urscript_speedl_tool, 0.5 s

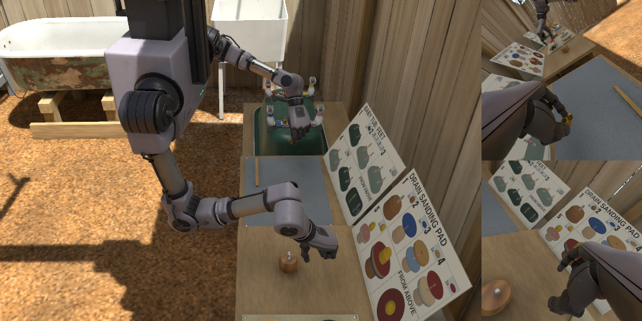R 190 943 799, 0 100 0, 94 0 35, 30, tips 15 15 124, 23 77 125, 5 43 74, -11 40 66, -27 38 59. L 187 967 1402, 0 100 0, -18 0 98, 1, tips 14 -36 124, 22 -60 125, 5 -45 64, -12 -42 56, -28 -39 52. Base. Camera 1111, -2 60 80, 100 3 0

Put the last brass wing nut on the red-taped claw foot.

speedl(in_tool([0.000, 0.000, 0.000, 0.00, 0.00, 0.00]), a=5) # right
rq_move(175) # right
set_thumb([0.000, 0.000, 0.000]) # right
set_index([0.000, 0.000, 0.000]) # right
set_middle([0.000, 0.000, 0.000]) # right
set_ring([0.000, 0.000, 0.000]) # right
set_little([0.000, 0.000, 0.000]) # right
speedl(in_tool([-0.095, 0.104, -0.042, 0.01, -0.01, -0.17]), a=5) # left
rq_move(255) # left
set_thumb([0.000, 0.000, 0.000]) # left
set_index([0.000, 0.000, 0.000]) # left
set_middle([0.000, 0.000, 0.000]) # left
set_ring([0.000, 0.000, 0.000]) # left
set_little([0.000, 0.000, 0.000]) # left
set_base([0.000, 0.000, 0.000])
